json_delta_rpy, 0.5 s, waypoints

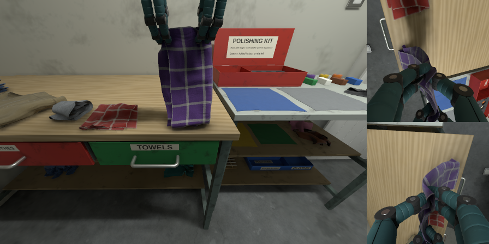R 574 -47 1056, 28 12 -95, -94 -15 -30, 0, tips 0 -8 143, 12 5 144, -12 5 145. L 569 47 1058, 28 -10 -95, 95 -12 29, 0, tips 0 5 147, 12 -4 147, -12 -5 148. Base. Head 0 33. Camera 197 0 1054, 84 0 -54, 0 -100 0

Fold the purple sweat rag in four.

{"right": {"position": {"x": 27.0, "y": 0.1, "z": -22.0}, "rotation": {"roll": 0.0, "pitch": 0.4, "yaw": 0.0}, "thumb": {"thumb_x": 0.0, "thumb_y": 14.1, "thumb_z": -7.3}, "index": {"index_x": 0.0, "index_y": -10.8, "index_z": -5.2}, "middle": {"middle_x": 0.0, "middle_y": -11.7, "middle_z": -5.3}}, "left": {"position": {"x": 27.2, "y": 0.5, "z": -22.6}, "rotation": {"roll": 0.0, "pitch": -0.1, "yaw": 0.0}, "thumb": {"thumb_x": 0.0, "thumb_y": -23.4, "thumb_z": -13.6}, "index": {"index_x": 0.0, "index_y": 18.2, "index_z": -9.4}, "middle": {"middle_x": 0.0, "middle_y": 19.4, "middle_z": -9.8}}, "base": {"forward": 0.1, "left": 0.0, "turn_left": 0.0}}
